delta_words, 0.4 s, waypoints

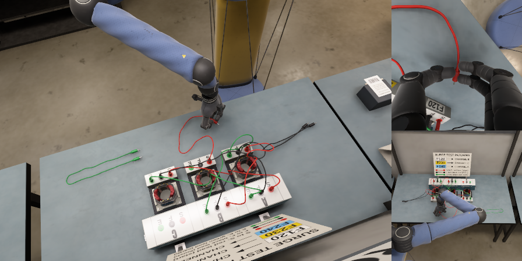R 34 964 552, 8 100 -2, 55 -3 84, 3, tips 0 -14 158, 15 12 160, -15 12 160. Base. Camera 992, -4 89 46, 100 5 0

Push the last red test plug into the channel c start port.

R right 1 up 42 near 4 tipnear 1 cw 10 tipright 6 close 3t500508495i500494497m500492496 B500500499
